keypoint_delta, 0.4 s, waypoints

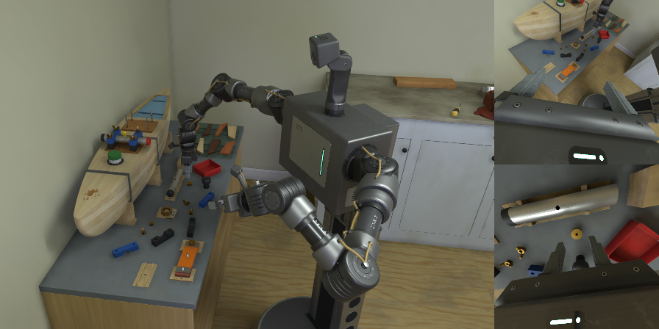R -239 1200 1871, 0 100 0, 8 0 100, 46. L -20 785 1081, -38 57 73, 89 3 45, 110. Base. Camera 1273, 2 52 85, 100 -4 0

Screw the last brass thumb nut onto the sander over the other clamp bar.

R503556499510500501488499501 L500500500 B500500500
